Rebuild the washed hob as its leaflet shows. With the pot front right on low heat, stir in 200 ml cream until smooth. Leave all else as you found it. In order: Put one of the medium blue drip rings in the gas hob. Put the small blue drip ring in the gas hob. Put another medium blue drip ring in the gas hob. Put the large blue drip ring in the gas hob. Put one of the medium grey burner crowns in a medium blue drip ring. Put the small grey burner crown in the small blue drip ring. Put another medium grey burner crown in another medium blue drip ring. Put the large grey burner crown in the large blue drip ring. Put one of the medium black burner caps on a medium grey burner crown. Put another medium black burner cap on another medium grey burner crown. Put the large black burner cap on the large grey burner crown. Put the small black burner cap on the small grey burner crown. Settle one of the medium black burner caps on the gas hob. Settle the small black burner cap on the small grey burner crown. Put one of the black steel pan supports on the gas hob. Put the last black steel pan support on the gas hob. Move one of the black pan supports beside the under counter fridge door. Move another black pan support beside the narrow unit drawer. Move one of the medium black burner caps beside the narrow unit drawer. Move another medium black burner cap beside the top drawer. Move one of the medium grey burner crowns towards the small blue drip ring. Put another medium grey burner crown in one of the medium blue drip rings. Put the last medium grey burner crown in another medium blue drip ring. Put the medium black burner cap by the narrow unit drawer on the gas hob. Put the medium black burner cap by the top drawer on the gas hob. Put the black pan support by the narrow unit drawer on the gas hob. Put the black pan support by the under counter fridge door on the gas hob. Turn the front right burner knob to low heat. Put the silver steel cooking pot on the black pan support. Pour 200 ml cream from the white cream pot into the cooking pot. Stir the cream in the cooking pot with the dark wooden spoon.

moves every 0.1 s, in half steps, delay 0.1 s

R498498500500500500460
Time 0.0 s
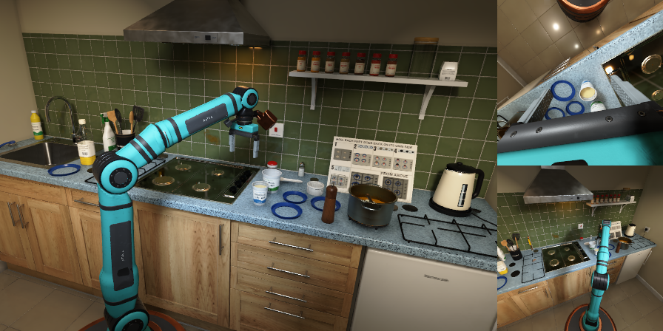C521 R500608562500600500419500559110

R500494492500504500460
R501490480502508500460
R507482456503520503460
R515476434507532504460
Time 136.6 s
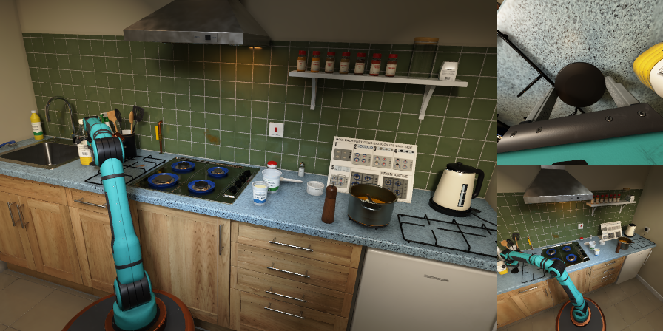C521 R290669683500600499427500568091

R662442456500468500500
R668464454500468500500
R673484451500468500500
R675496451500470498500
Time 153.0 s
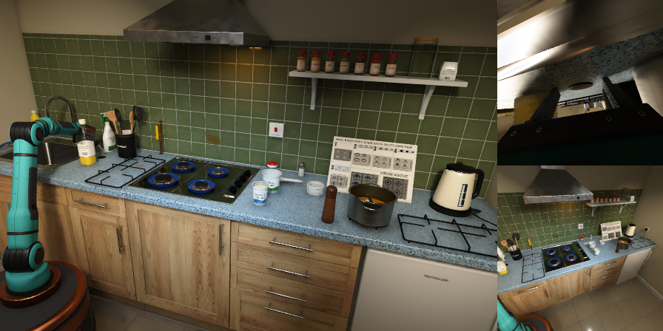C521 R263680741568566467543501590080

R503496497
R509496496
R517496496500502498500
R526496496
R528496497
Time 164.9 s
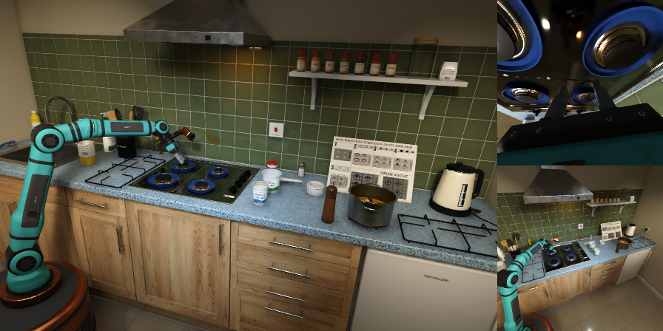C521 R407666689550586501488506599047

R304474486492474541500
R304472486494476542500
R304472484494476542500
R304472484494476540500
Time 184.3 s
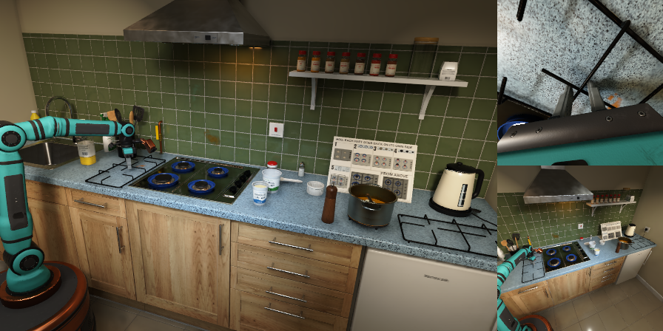C521 R333676683500600500455500589028

R516394485
R514376485
R512366485
R512364485
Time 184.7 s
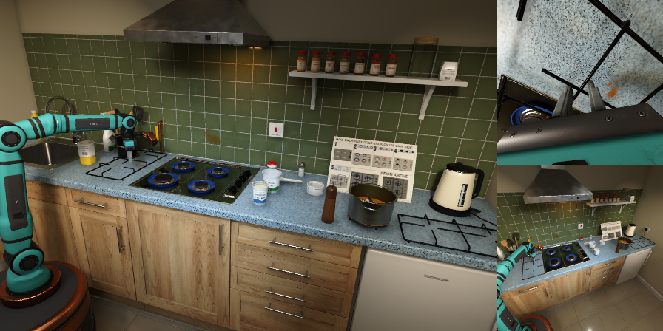C521 R337663681500600499455501589028

R511366482
R511366482
R511366482
R512366485
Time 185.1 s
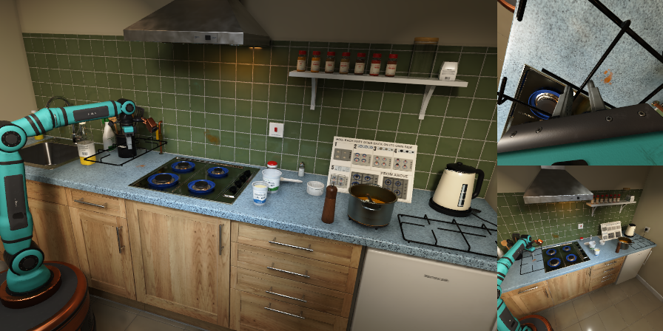C521 R339642679500600499455501589028

R512366485
R514368485
R524376485
R540396487
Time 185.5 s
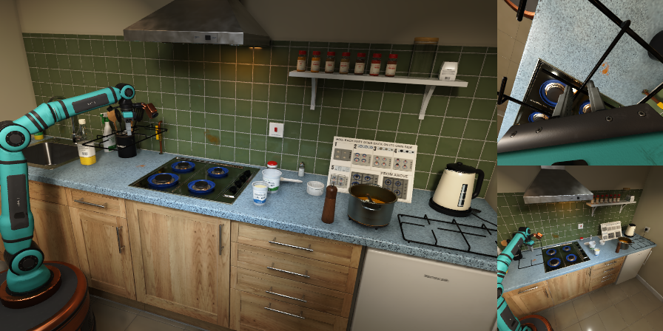C521 R341621676500600499455501589028

R569458497
R593524507
R612578514
R618602515
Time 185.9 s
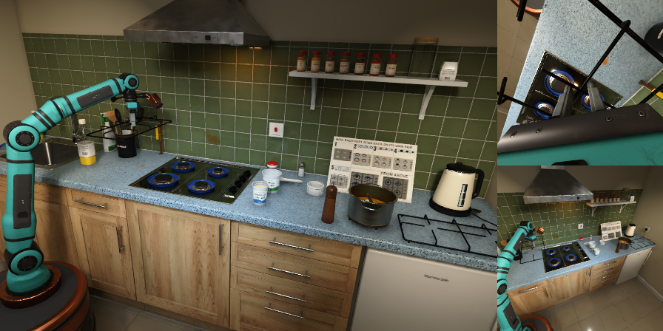C521 R350611675500600500455500589028

R620612516
R620614516
R620616516
R619614518
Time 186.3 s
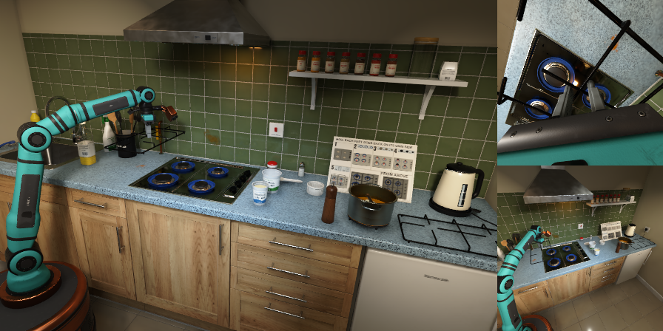C521 R370629678500600500455500589028

R615610517
R607604517
R592592513
R572576510
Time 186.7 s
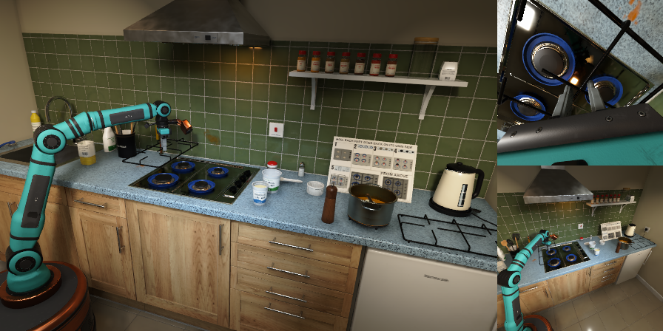C521 R389648681500600500455500589028

R544558507
R522542503
R506524501
hold
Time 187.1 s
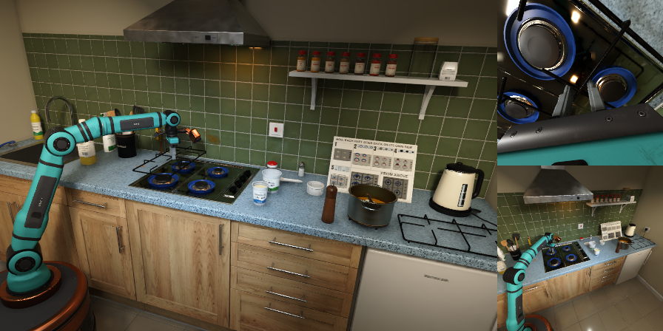C521 R399660683500600500455500589028

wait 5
R496492499
hold
hold
R496504501
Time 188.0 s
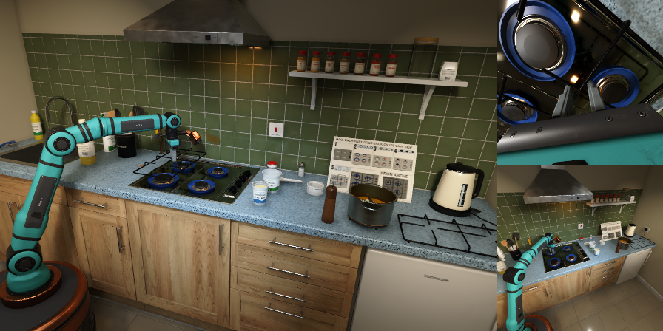C521 R399662683500600500455500589028

R496518501
R495540503502500500500
R496554501
R496558501
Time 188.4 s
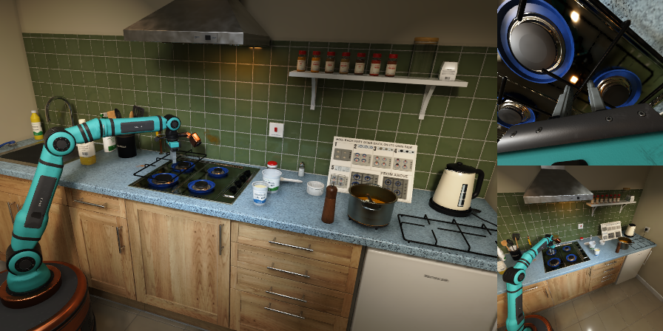C521 R399666683500600500455500589028

R496554499
R496542499
R496532499
R496516499
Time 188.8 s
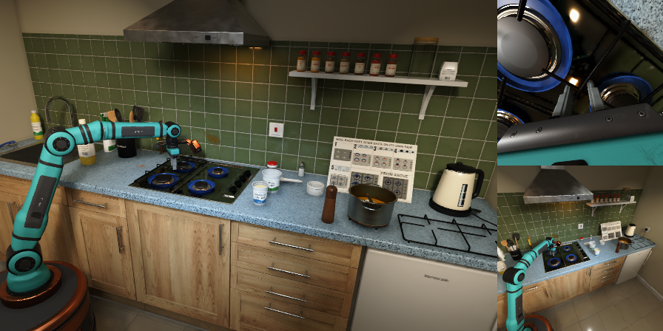C521 R399676683500600501455499589028

hold
hold
hold
R498498500500500500514
hold
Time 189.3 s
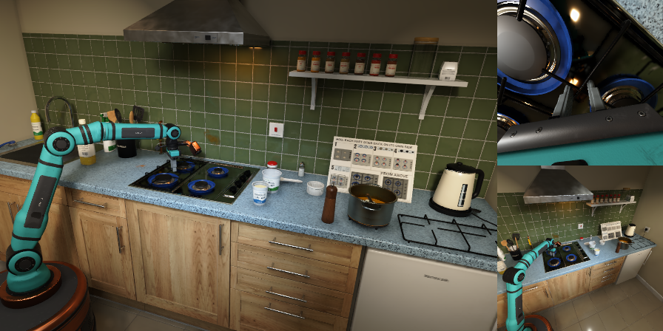C521 R398678683500600500455500589028

hold
hold
hold
hold
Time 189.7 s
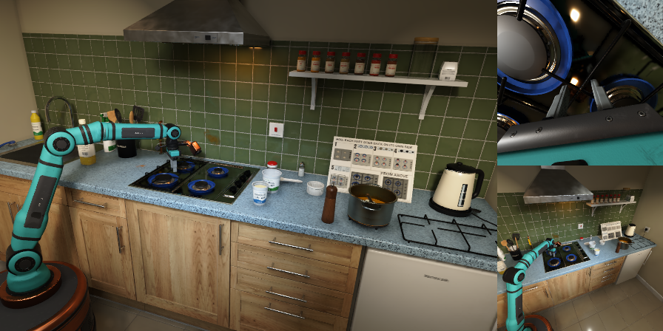C521 R398678683500600500455500589042

R496484499
R498468500
R498448493500494500500
R501438488500488500500
R501440480500470500500
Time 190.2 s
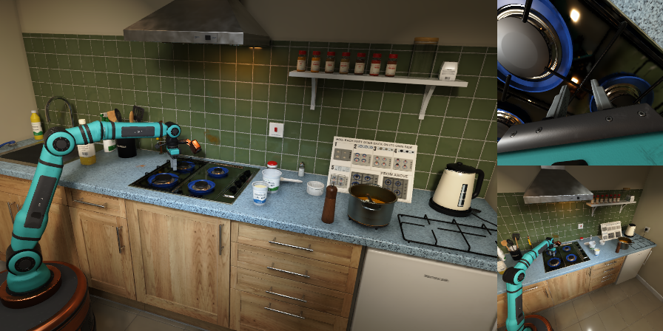C521 R399674683500600500454500589042

R503444472500452500500
R505448464500436500500
R506448458500428500505
R508448452500424500500
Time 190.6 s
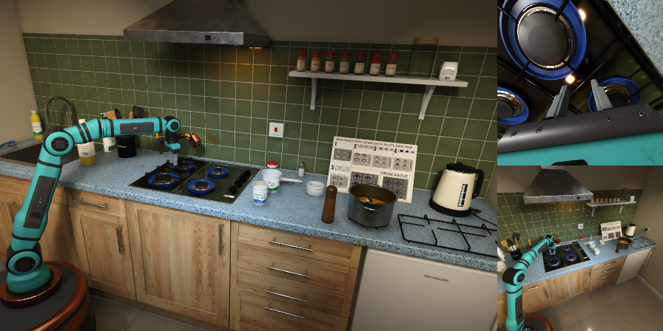C521 R399666679500600500436500577042

R506448450500422500500
R508446451502422500500
R506448452500422500500
R508448451500422500500
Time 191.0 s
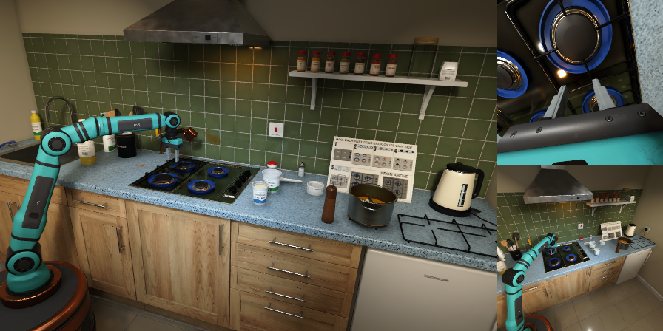C521 R401657671500600500410500543047

R508448451500420500500
R508448451500420500500
R508448452500422500500
R505454456500430500500
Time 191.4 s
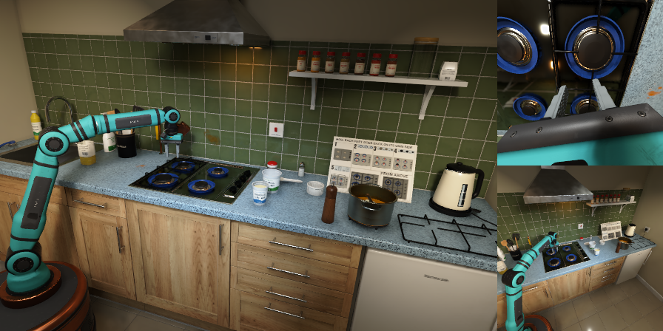C521 R403650664500600500400500499047

R505458462500440500500
R503468470500454500500
R502476478500468500500
R499484487500482500500
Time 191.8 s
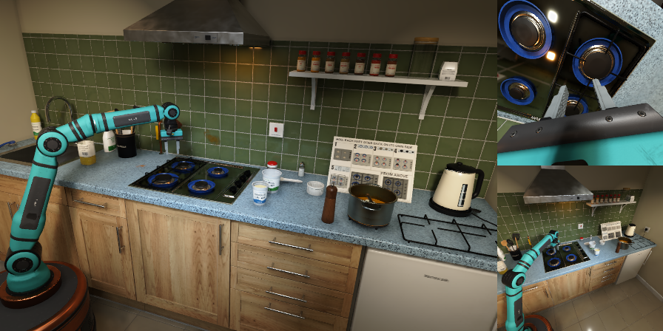C521 R404643657500600501407500464047

hold
hold
hold
hold
hold
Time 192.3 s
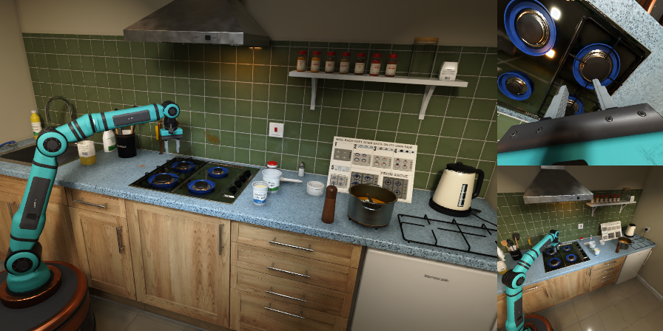C521 R404641656500600501410500457047

B501497500
B502493500
B504489500
B505485500
B506481500
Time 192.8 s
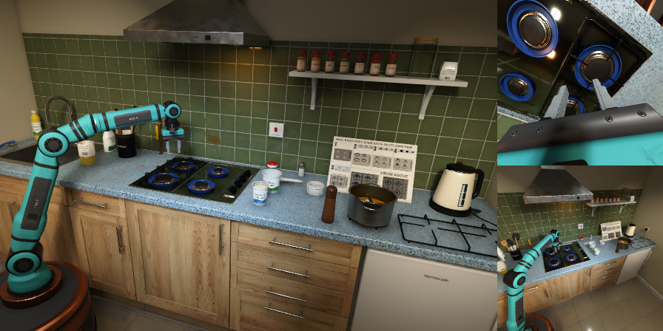C521 R407641655500600501410500457047

B507477500
B509474500
B510471500
B511467500
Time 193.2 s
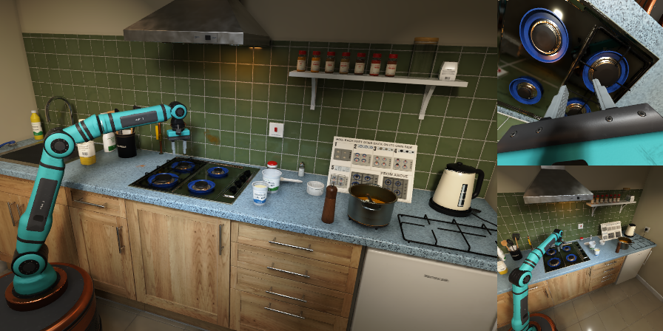C521 R416641652500600501410500457047

B512463500
B514460499
B515457499
B516454500
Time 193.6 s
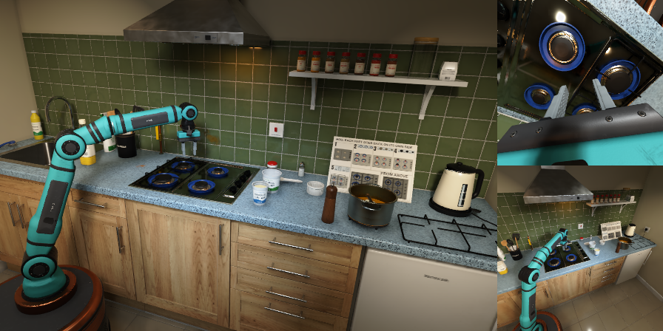C521 R431641647500600501410500457047

B516451500
B517448500
B518445500
B519442500
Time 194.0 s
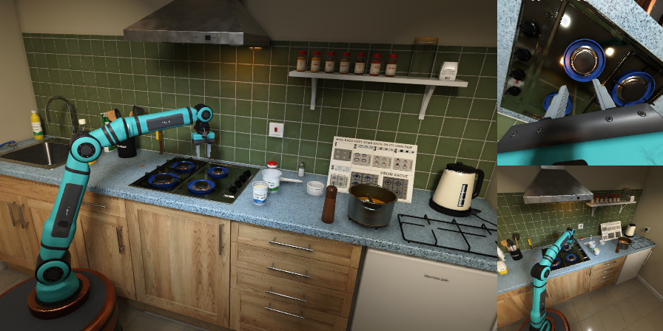C521 R451641640500600501410500457047

B520440499
B521437499
B522435499
B522434500
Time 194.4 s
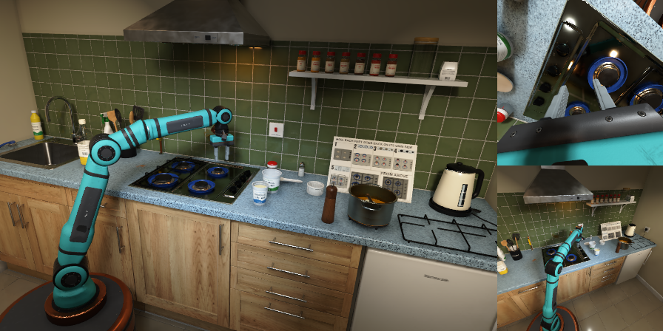C521 R476641631500600501410500457047

B523432500
B523430500
R498498500 B524429499
B524428499
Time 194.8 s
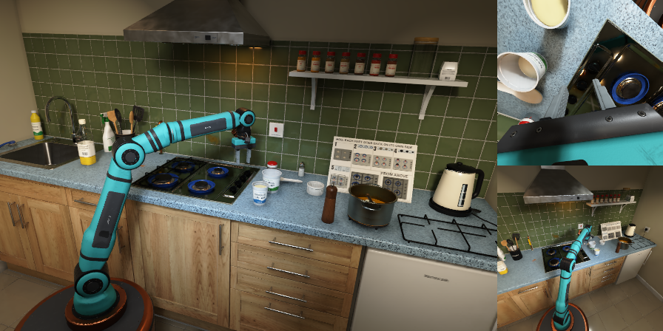C521 R504641622500600501410500457047

B525426499
B525425500
B525425500
B525425500
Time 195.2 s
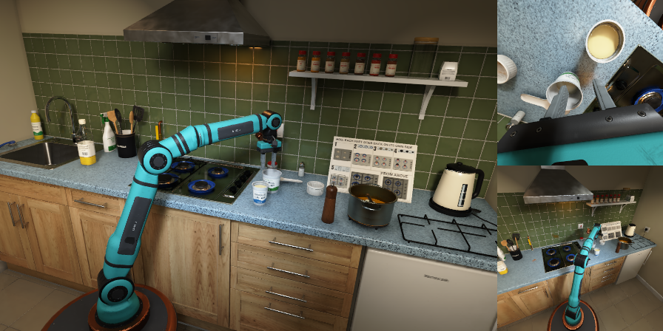C521 R535642612500600501410500457047

B525424499
B525424499
B525424500
B526425500
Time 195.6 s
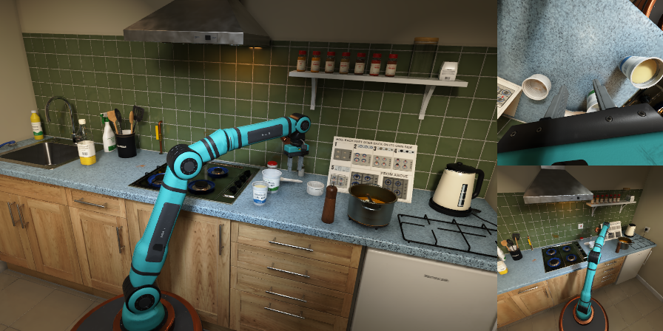C521 R566642601500600501410500457047

B525425499
B525426499
R496496499500498500500 B524426500
B524428500
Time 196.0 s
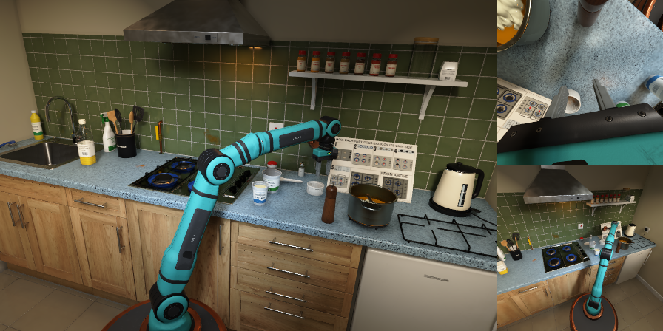C521 R598642590500600501409500458047

B524429500
B523430499
B523432499
B522434500
